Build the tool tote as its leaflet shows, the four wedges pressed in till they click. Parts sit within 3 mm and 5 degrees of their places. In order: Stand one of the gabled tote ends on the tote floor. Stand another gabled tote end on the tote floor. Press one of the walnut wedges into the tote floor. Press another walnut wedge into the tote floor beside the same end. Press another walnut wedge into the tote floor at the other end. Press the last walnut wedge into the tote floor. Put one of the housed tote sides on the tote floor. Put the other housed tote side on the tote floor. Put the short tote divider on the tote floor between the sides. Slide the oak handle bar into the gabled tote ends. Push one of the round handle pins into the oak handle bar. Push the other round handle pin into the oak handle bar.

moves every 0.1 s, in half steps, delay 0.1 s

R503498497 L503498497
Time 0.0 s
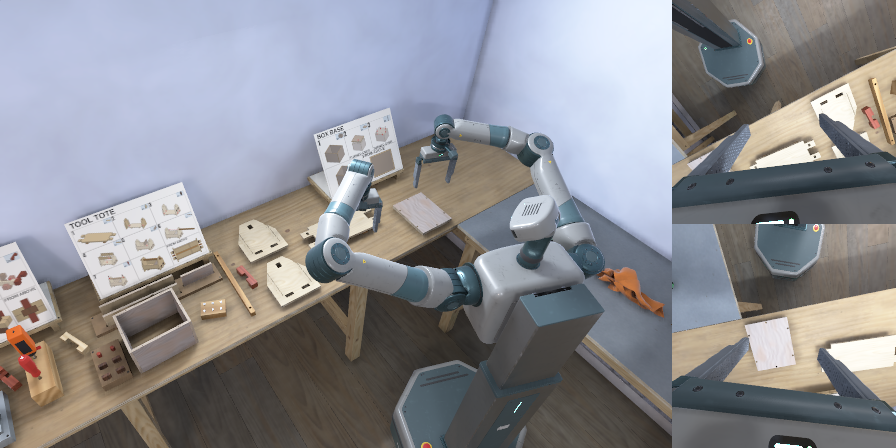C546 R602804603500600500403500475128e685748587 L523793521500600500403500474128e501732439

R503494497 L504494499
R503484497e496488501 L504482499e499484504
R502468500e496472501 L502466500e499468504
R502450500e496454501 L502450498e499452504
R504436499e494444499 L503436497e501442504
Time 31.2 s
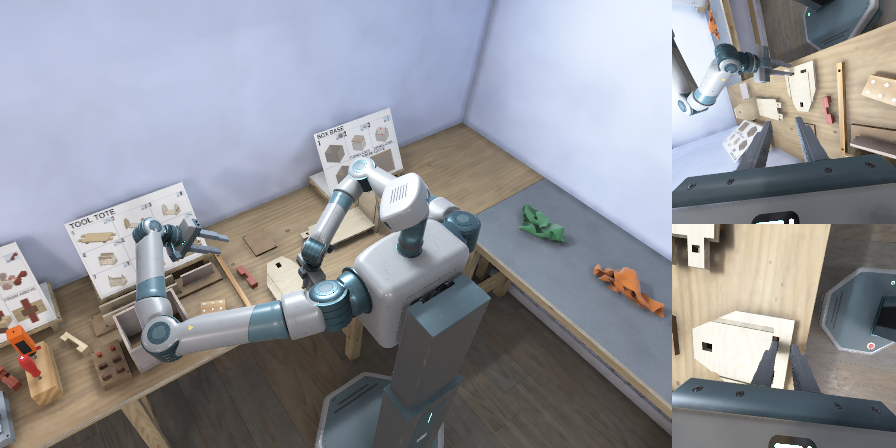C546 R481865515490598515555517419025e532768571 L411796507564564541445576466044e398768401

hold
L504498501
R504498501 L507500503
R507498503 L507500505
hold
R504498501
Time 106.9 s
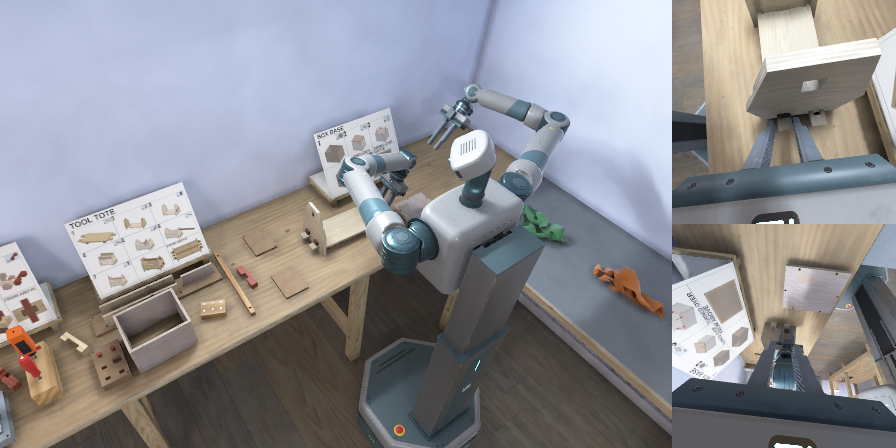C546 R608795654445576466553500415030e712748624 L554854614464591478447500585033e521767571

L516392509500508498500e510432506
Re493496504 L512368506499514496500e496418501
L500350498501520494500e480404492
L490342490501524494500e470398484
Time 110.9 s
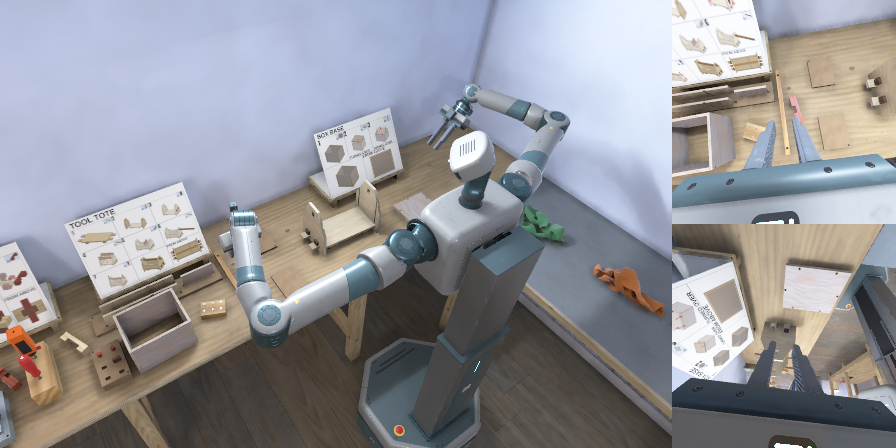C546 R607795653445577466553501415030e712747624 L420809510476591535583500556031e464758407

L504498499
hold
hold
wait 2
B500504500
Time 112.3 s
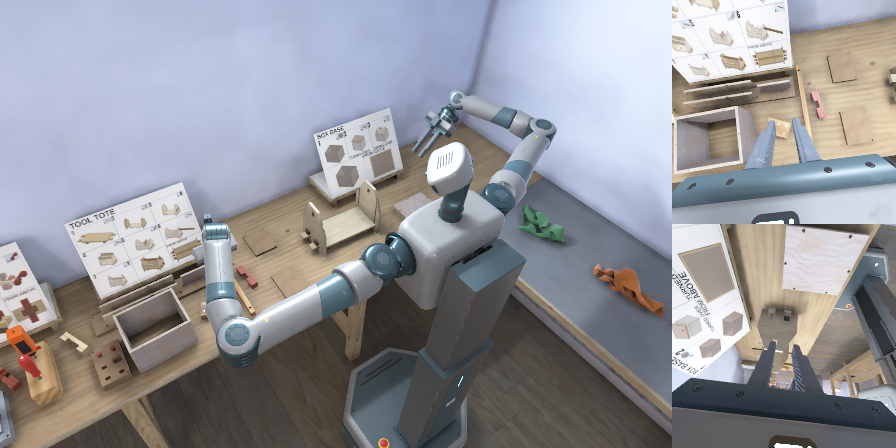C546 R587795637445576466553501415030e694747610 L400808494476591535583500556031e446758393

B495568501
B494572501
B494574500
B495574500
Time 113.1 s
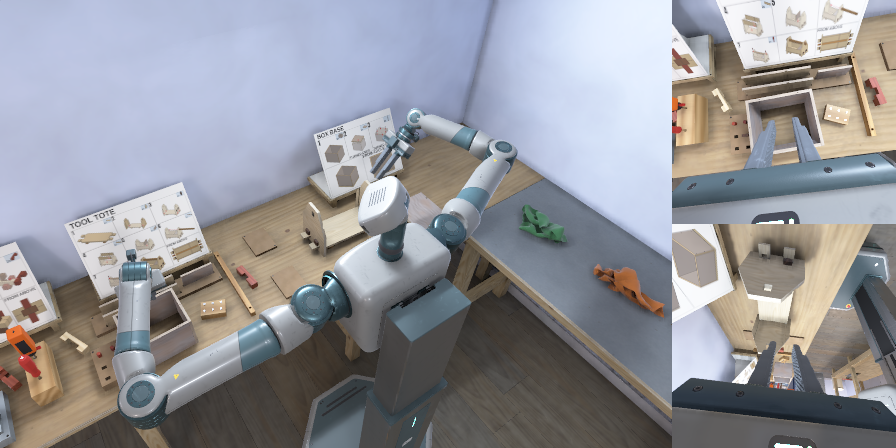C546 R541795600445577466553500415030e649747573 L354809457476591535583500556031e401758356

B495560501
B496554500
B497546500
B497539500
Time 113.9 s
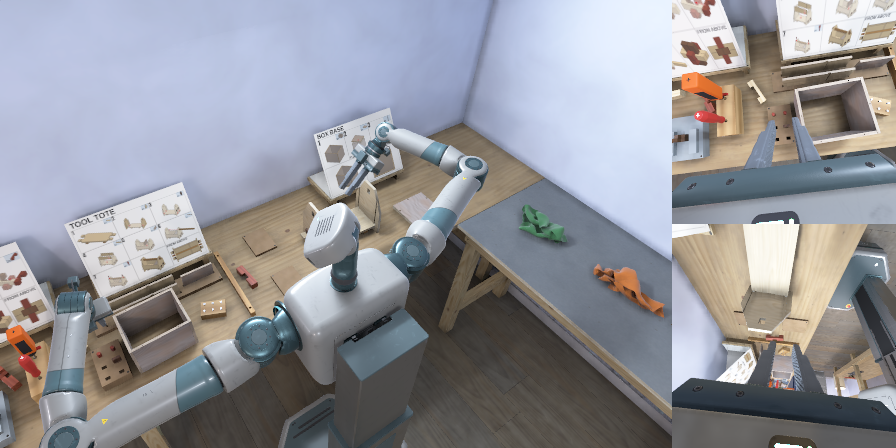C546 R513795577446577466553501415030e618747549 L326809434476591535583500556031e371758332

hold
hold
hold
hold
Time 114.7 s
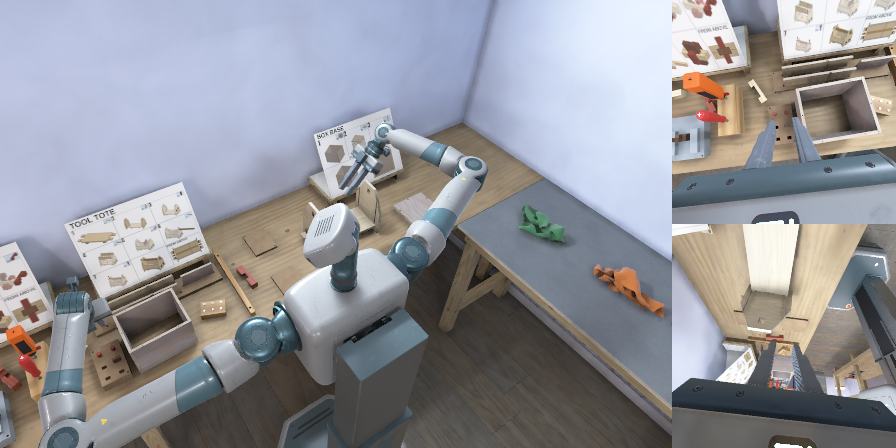C546 R513795577445577466553501415030e618747548 L326809434476591535583500556031e370758331

L502540500
L502584500
L502622498
L502632498
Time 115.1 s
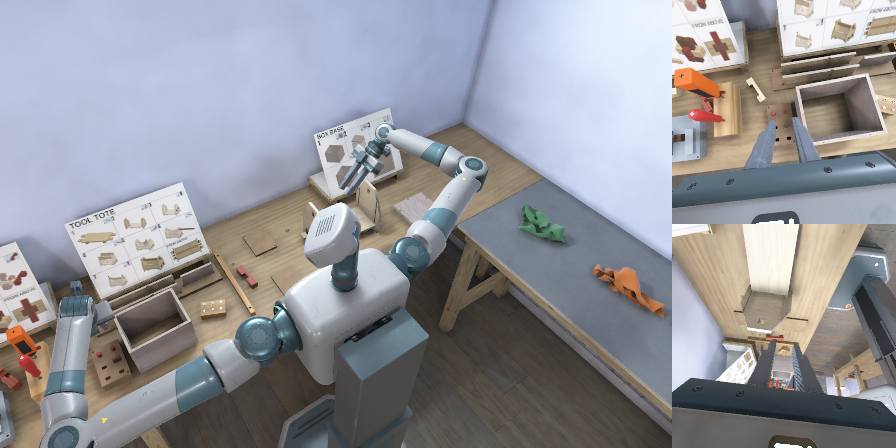C546 R513795577445577466553501415030e618747548 L326816434476591535583500556031e370758331

L502632500
L502632500
L502632500
L502626500
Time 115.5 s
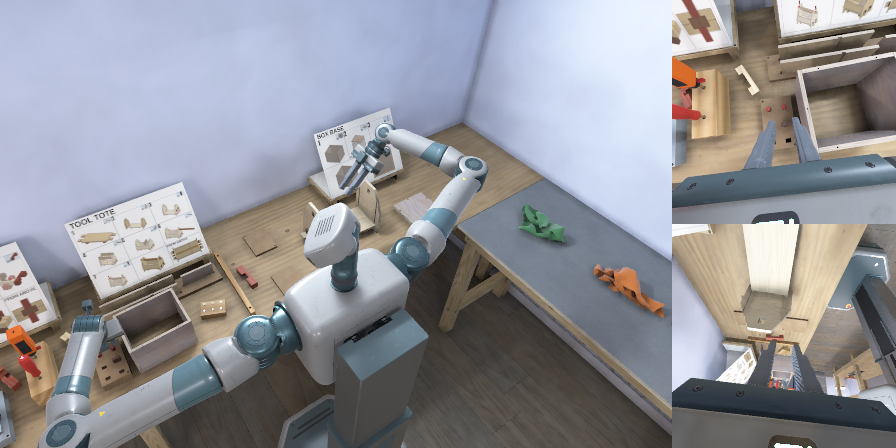C546 R513795577445577466553501415030e618747548 L326841434476591534583500556031e369759333

L502600500
L502570500
L503536497
L502514498
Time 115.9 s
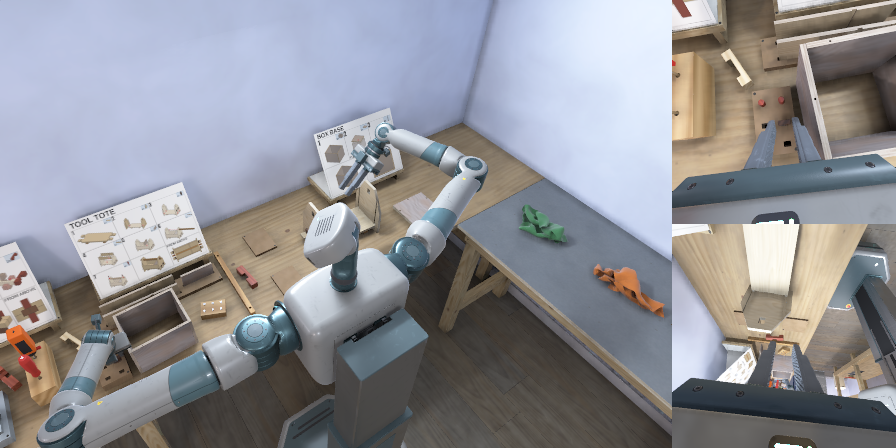C546 R513795577445577466553500415030e618747548 L326855435476591535583500556031e366759337

hold
hold
hold
L502506500
L502512498
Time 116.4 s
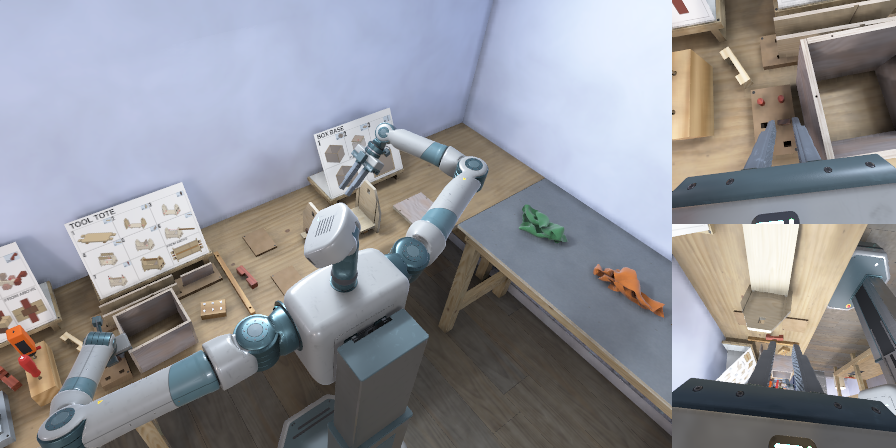C546 R513795577445577466553501415030e618747548 L326856434476591535583500556031e366760337

L502518498
L500520498
L502522500
L502524498
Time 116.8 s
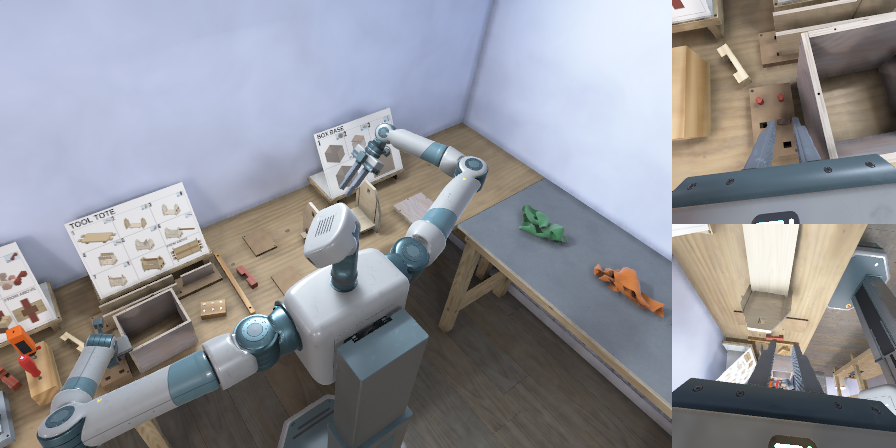C546 R513795577445577466553501415030e618747548 L326859434476591535583500556031e365760338

L502520500
L502514500
hold
L502502498500500500469
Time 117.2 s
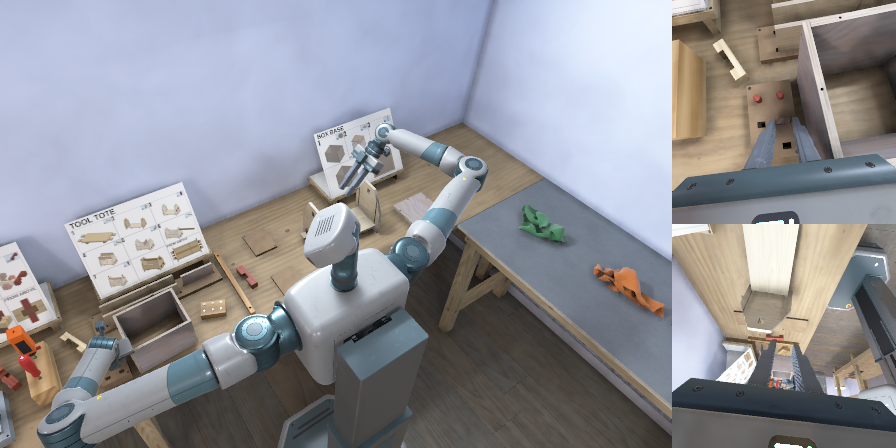C546 R513795577445577466553500415030e618747548 L326863434476591535583500556031e365760340

hold
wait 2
L502496500
L502478500
L502458500
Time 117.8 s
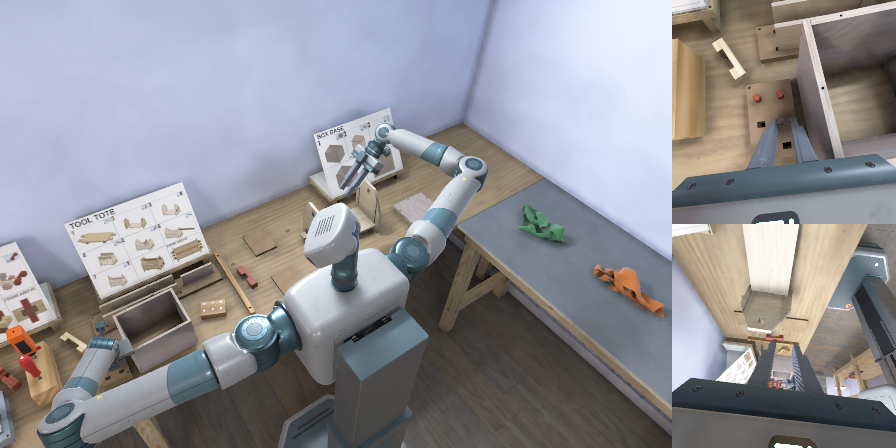C546 R513795577445577466553501415030e618747548 L326863434476591535583500556025e364760340

L502440498
L502426498
L502398498500496498500
L502368498499490496500
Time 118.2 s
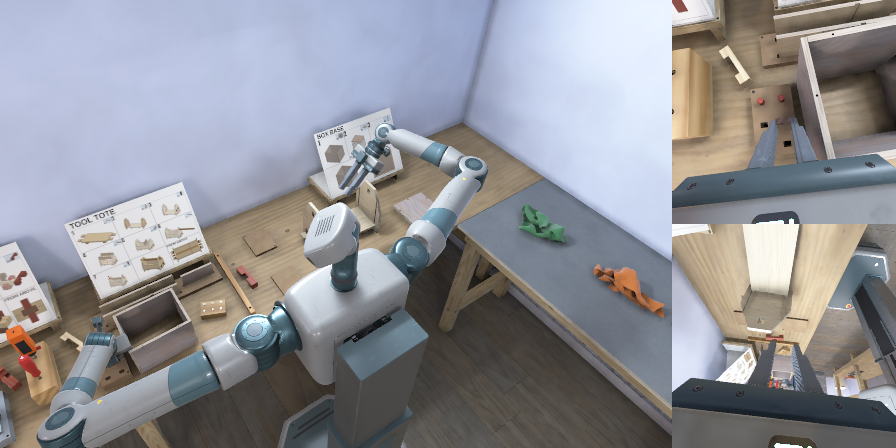C546 R513795577445577466553500415030e618747548 L326855434476591535583500556025e366760337

L502346498499486494500
L503338497498484492500e508494488
L506336501498482492500e500494500
L514338509498480492500
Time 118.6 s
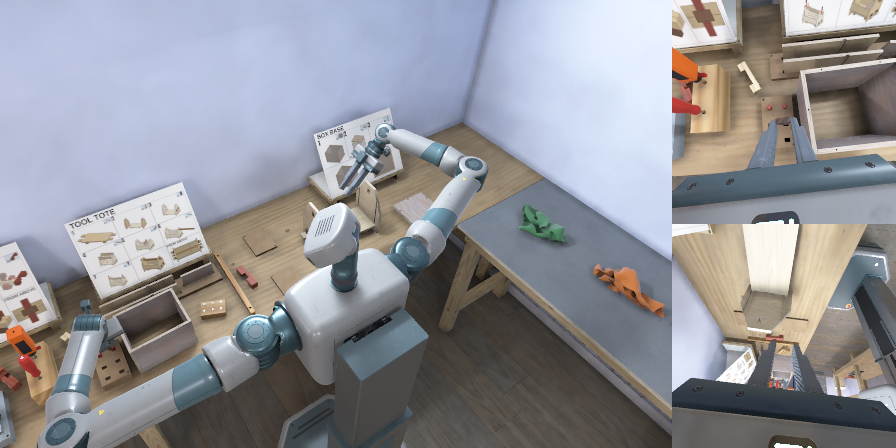C546 R513795577445577466553500415030e618747548 L326833434476591533579498562025e369758332

L536354531498474492500
L562378558498470492500e460468568
Re498494500 L588418582498464492500e449456592
L605454601496464493500e444448613
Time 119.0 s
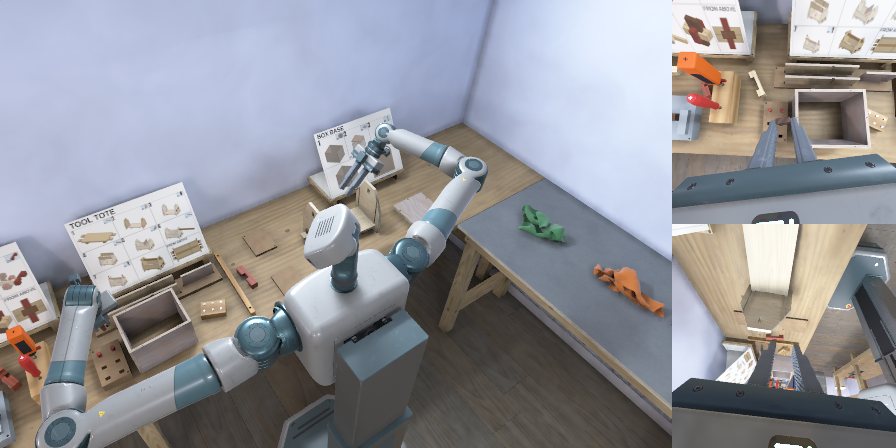C546 R513795577445577466553501415030e618748548 L330808438476592529570495572025e367756336

L615482607497462495500e443444630
L617494609497464495500
L619496608499464494500
L619498610499464494500
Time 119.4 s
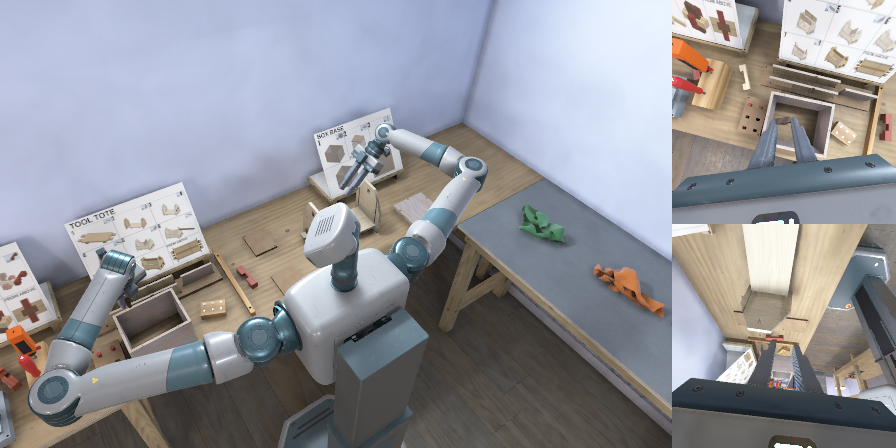C546 R513795577445577466553500415030e618748548 L348803455473594522553495585025e358747356

L619498610499462494500
L619500610499462494500e486452694
L620500612499462494500e501452697
L619500610501464494500e517456693
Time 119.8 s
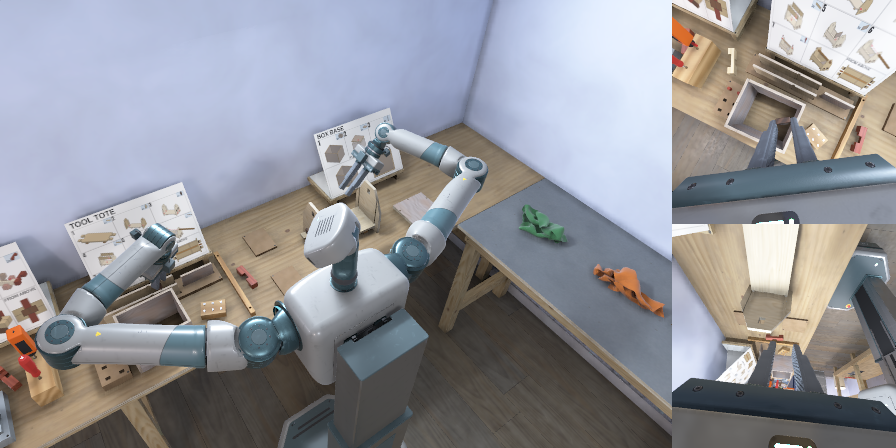C546 R513795577445577466553501415030e618748548 L367803474472595515534495594025e352739385

L621500610501464494500e531464692
L621498608501464494500e544472687
L621498608499464494500e558478686
L619498610499464494500e569484677
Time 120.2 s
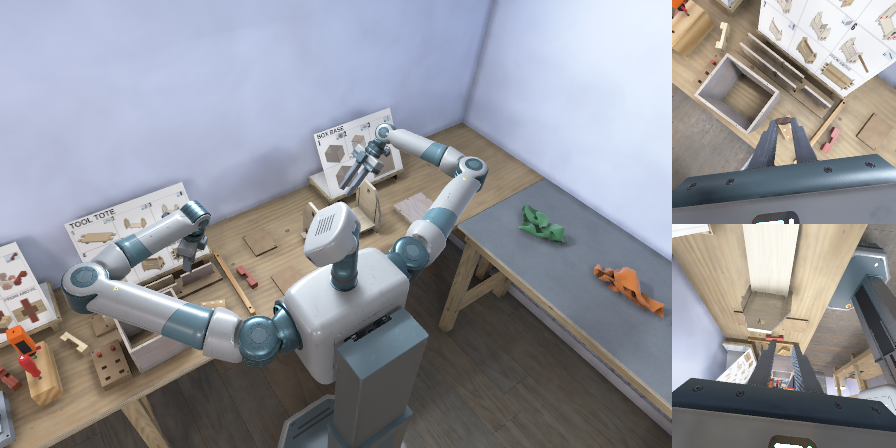C546 R513795577445577466553500415030e618748548 L389803495473596508510495599025e359731424

L619498610499464494500e579488669
L619498610501464494500e587494657
L619498608501464494500e595498649
L619500608501464494500e601504639
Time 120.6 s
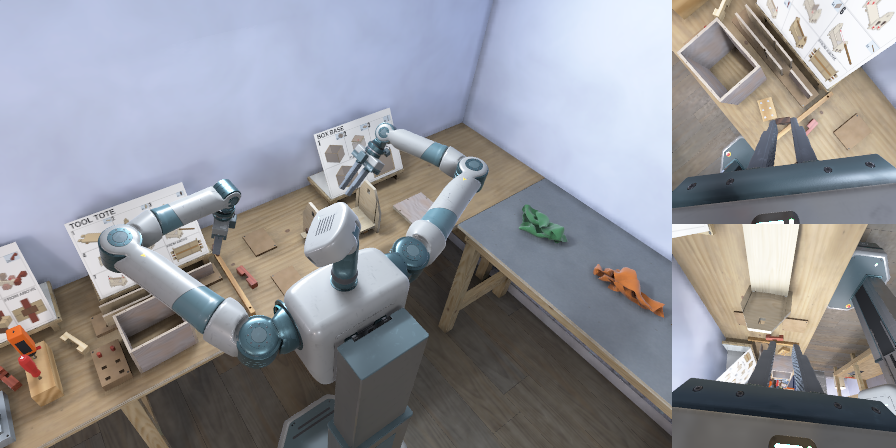C546 R513795578445577466553500415030e618748548 L406803511474597501492496600025e369729445

L619500608501464494500e610508633
L619500610501464496500e619510625
L619498610501464496500e625514615
L619498610501464496500e633518609
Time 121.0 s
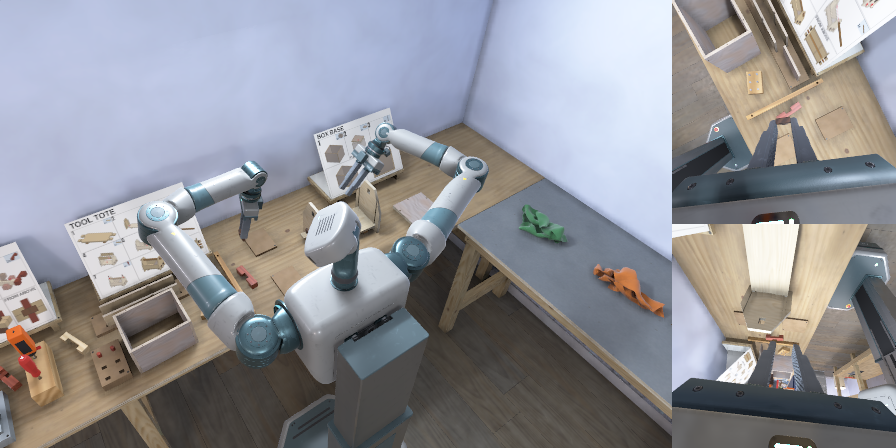C546 R513795578445577466553501415030e618748548 L426803530478597495471498596025e386729467

L619498610501464494500e642522601
L614498603501466494500e644524591
L580498572501476496500
L543498537
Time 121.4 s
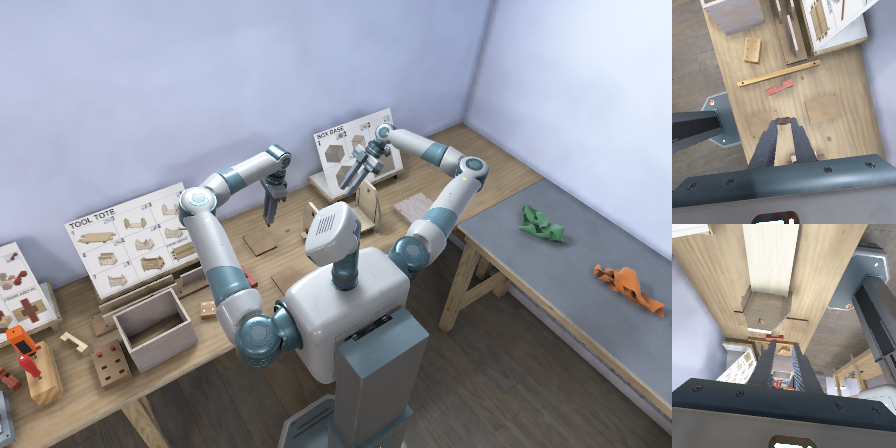C546 R513795578445577466553500415030e618748548 L446803548482598490452500588025e409732485

hold
hold
L495498495502500500500
hold
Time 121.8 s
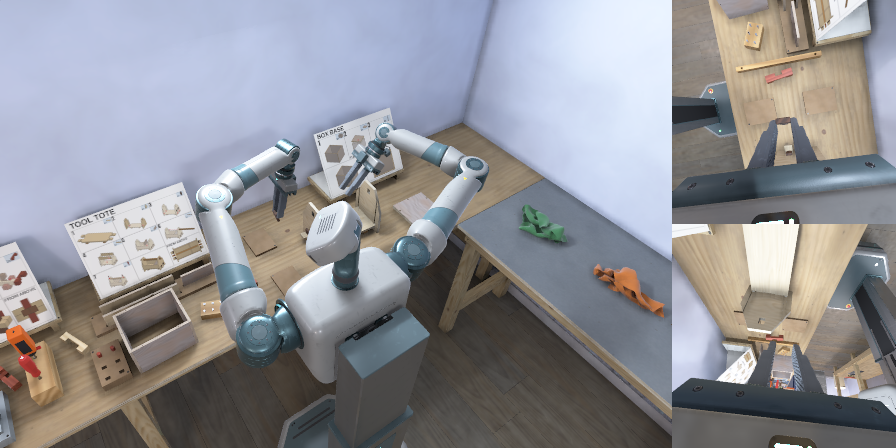C546 R513795577445577466553501415030e618748548 L451803553484598490447500585025e416733488

L502498498
L502498498
B500499500
B500494500
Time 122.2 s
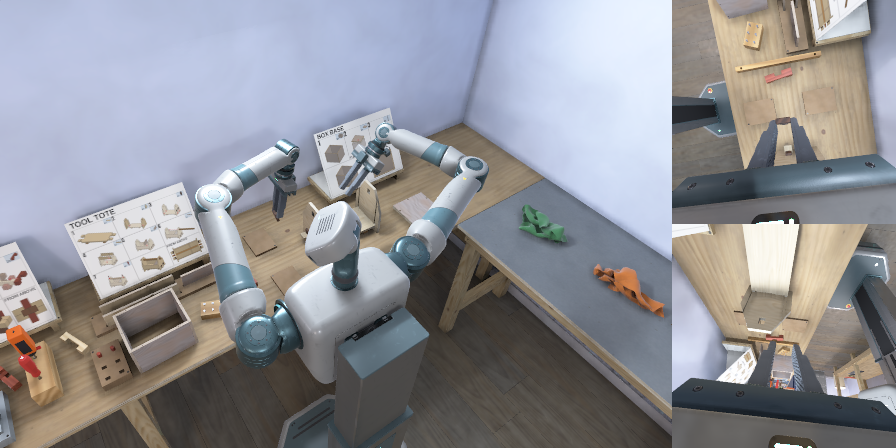C546 R513795578445576466553500415030e618748548 L452803553484598490447500585025e416733488

B501487500
B502480500
B502474500
B502468500
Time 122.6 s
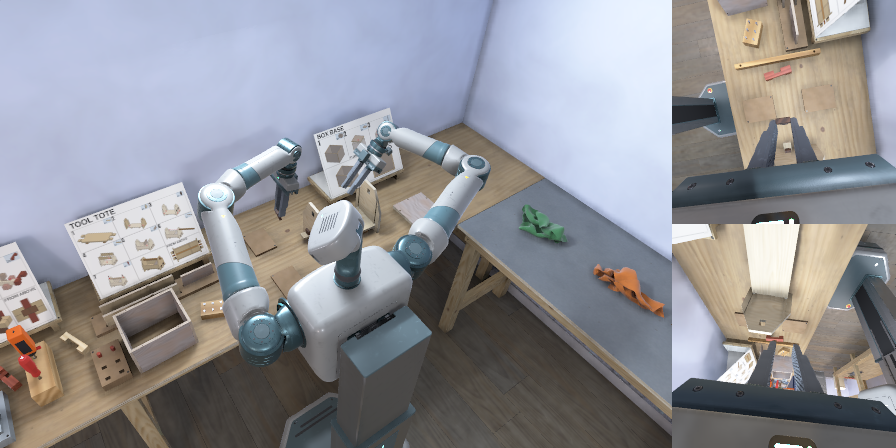C546 R516794580445577466553501415030e621748551 L454803556484598490447500585025e420733491

B503462500
B503456499
B503451499
B503447499
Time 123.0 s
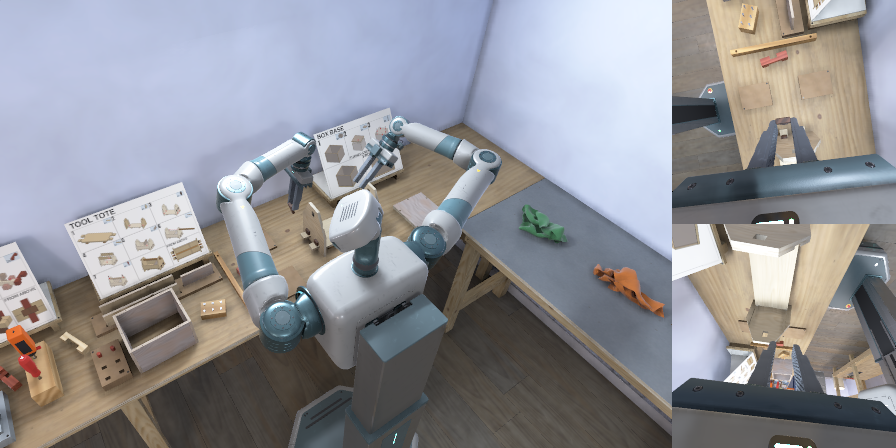C546 R529795590445577466553500415030e633748560 L467803566484598490447500585025e431733501

B504443499
B505440499
B505437500
B505436500
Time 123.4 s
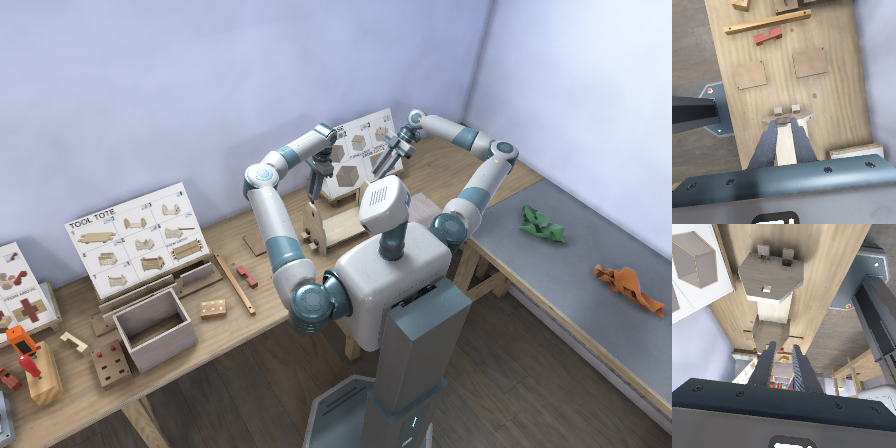C546 R547795604445577466553501415030e652748575 L486803580483598490447500585025e450733516

B504435499
B504435499
B504434499
B505436499
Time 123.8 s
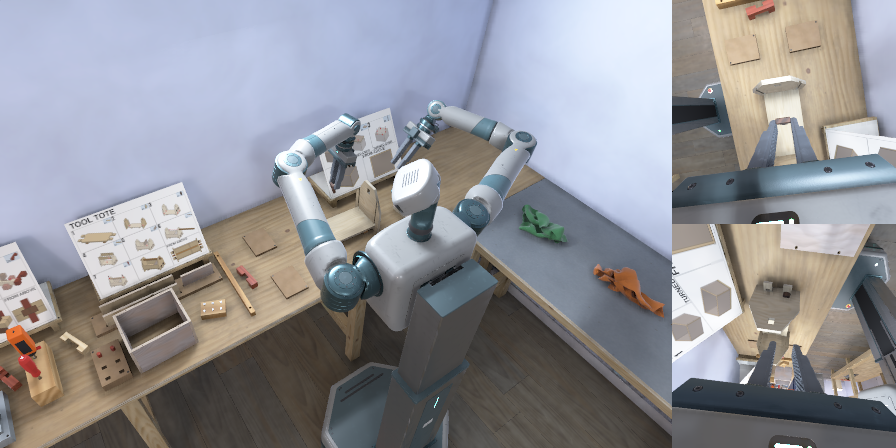C546 R568795621445577466553500415030e673748591 L507803597484598490447500585025e471733532

B505438499
B504441499
B504444499
B504448500
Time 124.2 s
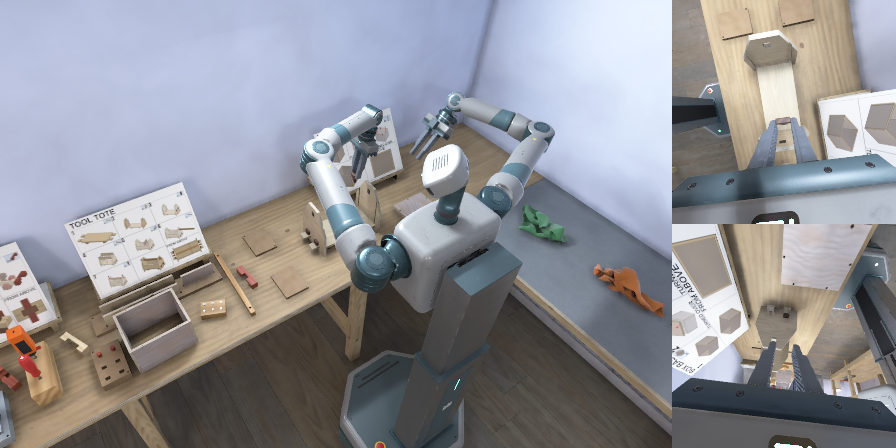C546 R592795639445576466553500415030e698748611 L530803616483598490448500585025e495733552

B503452500
B503457499
B503463499
B502470500
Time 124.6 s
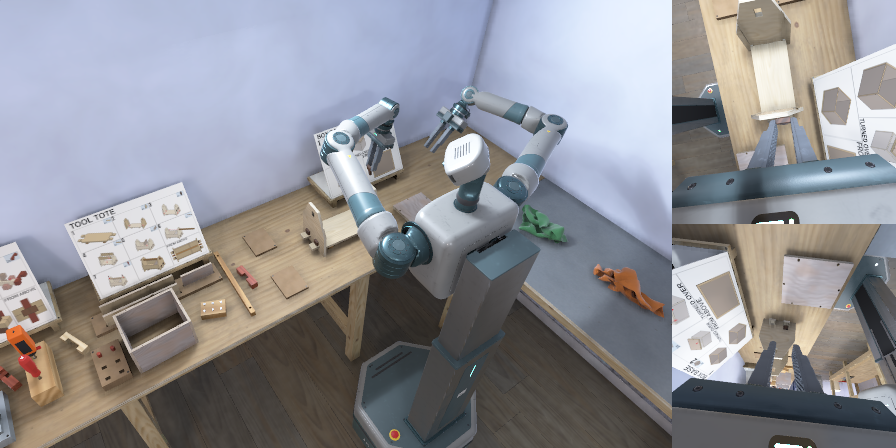C546 R607795651445576467552501415030e712748622 L545803627483598490448500585025e509733564

B501476500
B501482500
B501489500
hold
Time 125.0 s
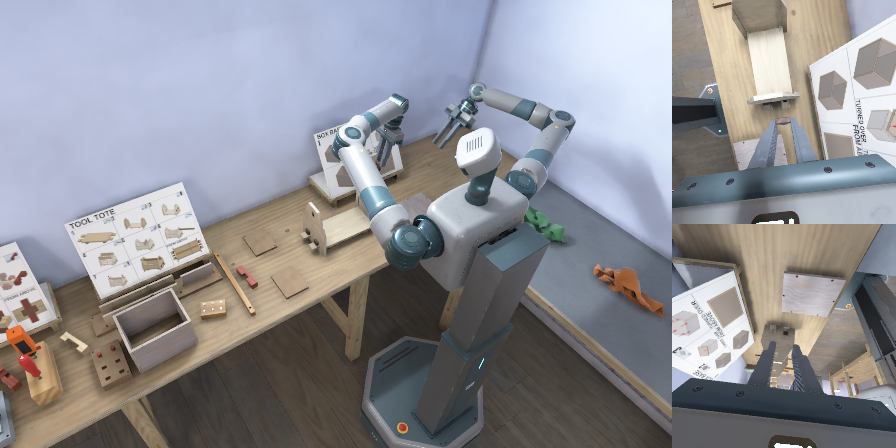C546 R614795657445576467552501415030e719747627 L552803633483598490448500585025e516733568

hold
hold
hold
hold
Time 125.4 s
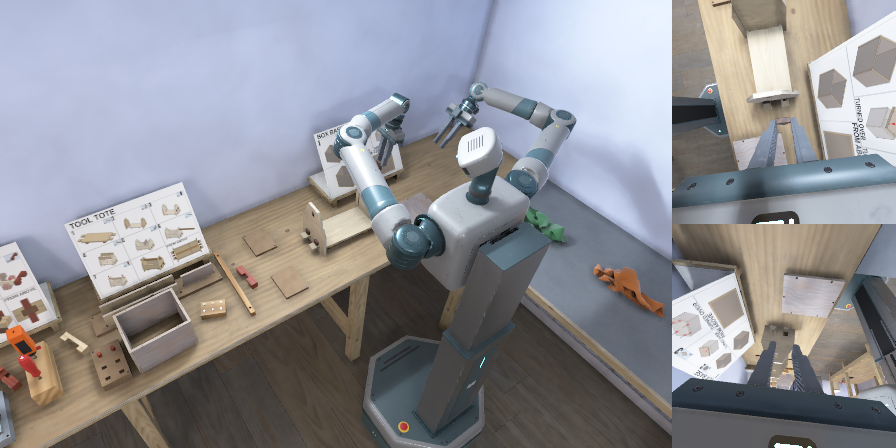C546 R614795657445577467552501415030e719747627 L552803633484598490448500585025e516733568

L502506498
L492542494495500507500
L483584487492500512500
L476618485489498517500
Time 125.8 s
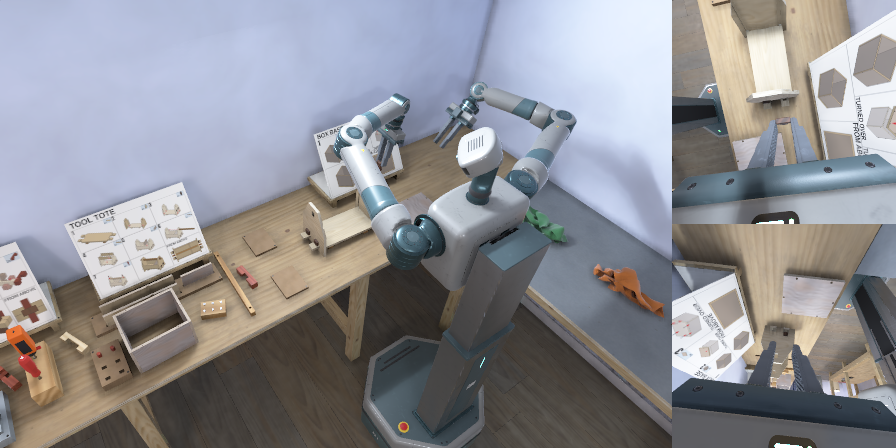C546 R615795657445576467552500415030e719748627 L552805633483598490448500585025e516734569

L475630487488498519500e536576525
L475634487488498521500e542578523
L477632487488500521500e548578522
L476624485492500518500
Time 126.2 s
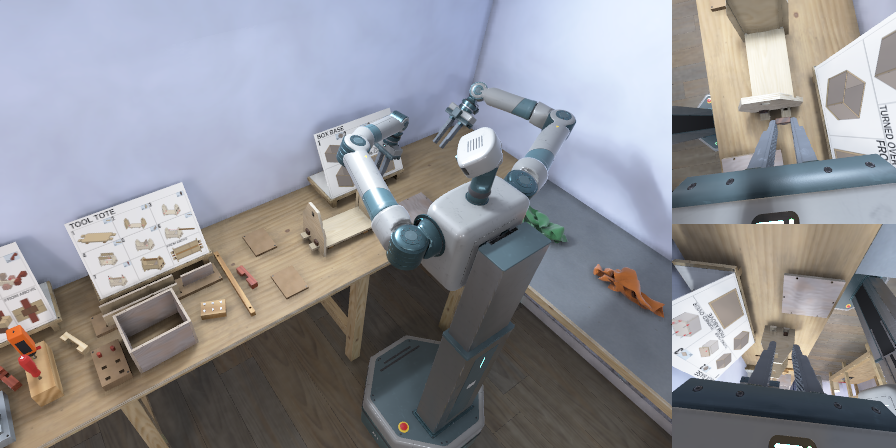C546 R614795657445577467552500415030e719748627 L548828631472594481447501585025e522749573

L476614485493500516500
L476600483
L480586484
L482564486
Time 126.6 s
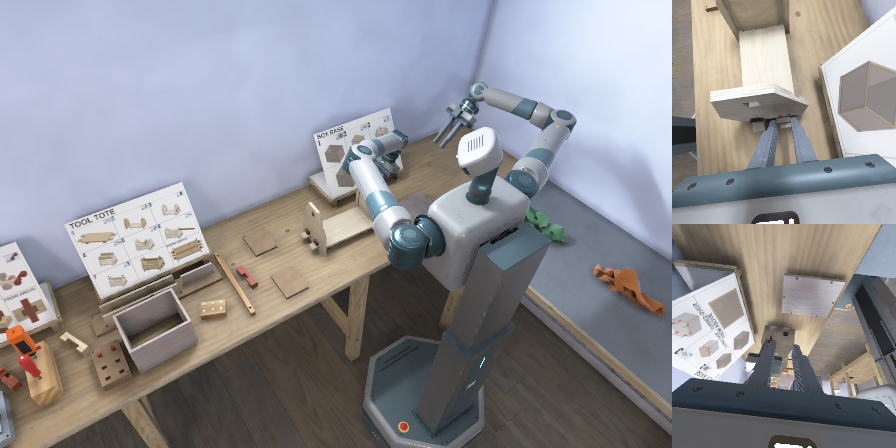C546 R615795657445577467552501415030e719748627 L544845630465591478447500585025e526758575

L487542489500500500500
L492522492
hold
L499502496
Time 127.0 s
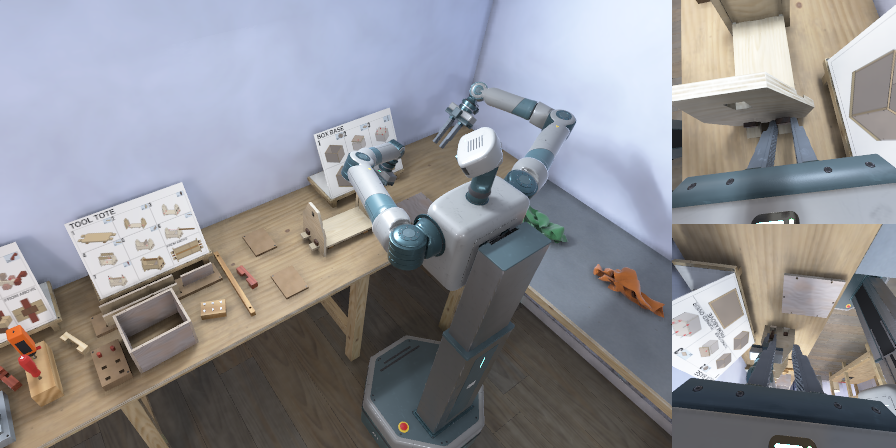C546 R614795657445577467552501415030e719748627 L542854628464591477447500585025e524764574

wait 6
L499496496
hold
hold
L497498497
L495498495
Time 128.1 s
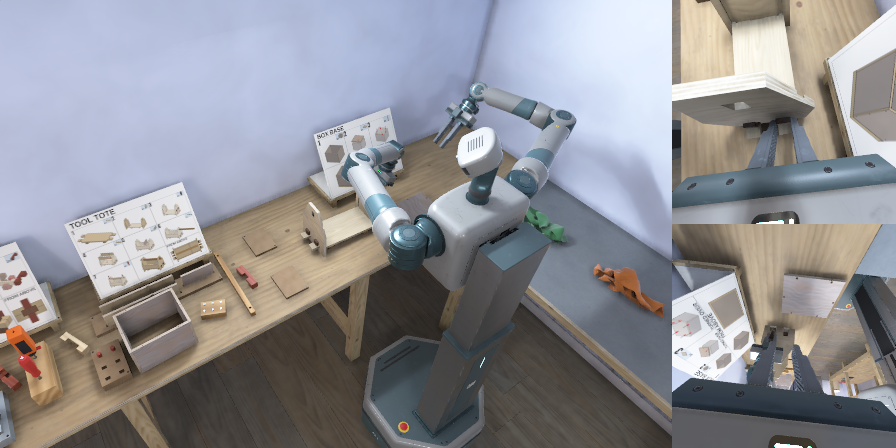C546 R614795657445577467552501415030e719748627 L542854628464591477447500585025e524764574

L494500493
L494500493
L496502493
L497506495
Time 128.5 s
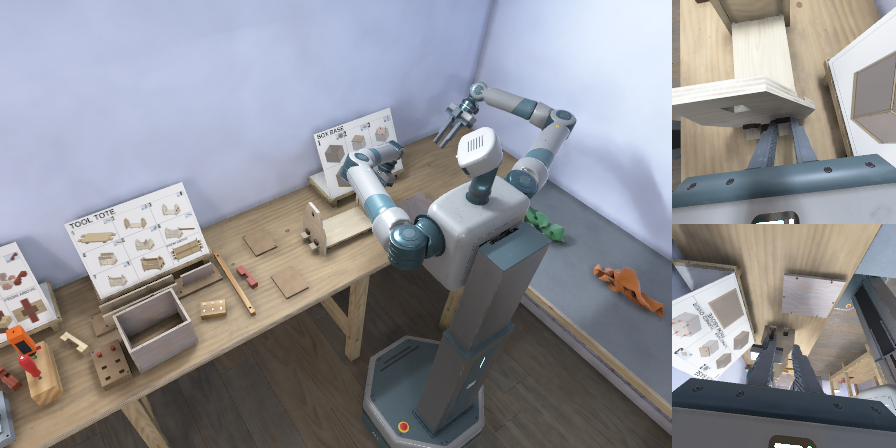C546 R614795657445576467552501415030e719748627 L541855628464591477447500585025e524765574

L499508496
L499508496
L500508498
L499508496
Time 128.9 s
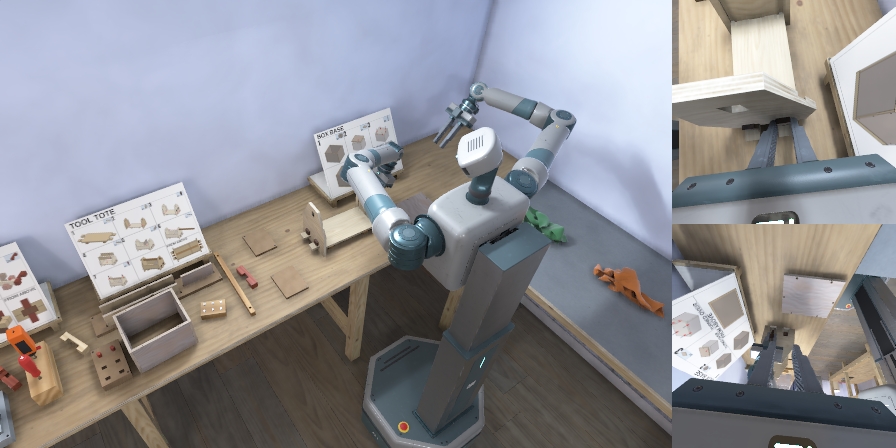C546 R614795657445577467552501415030e719748627 L541856627464591477447500585025e524765574

hold
hold
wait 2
L500504498
L500510498
